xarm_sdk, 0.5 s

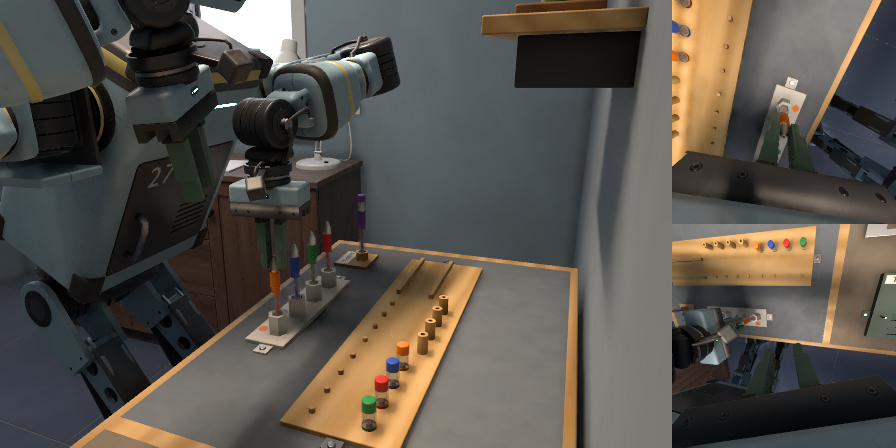R 357 -278 283, 0 25 -97, 24 -94 -24, 26. L 344 -101 123, 0 0 -100, -99 -10 0, 13. Base. Camera 742 -757 414, -39 87 -30, 92 40 -2
right.set_servo_cartesian([357.2, -278.3, 282.7, -166.2, -3.5, 13.6])
right.set_gripper_position(201)
left.set_servo_cartesian([343.5, -101.2, 123.4, -179.9, -0.2, -84.2])
left.set_gripper_position(99)
base.move(0.0, 0.0, 0.0)

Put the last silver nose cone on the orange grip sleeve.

right.set_servo_cartesian([357.3, -278.3, 282.5, -166.2, -3.5, 13.6])
left.set_servo_cartesian([343.5, -101.1, 122.5, -179.8, -0.2, -106.6])
left.set_gripper_position(3)
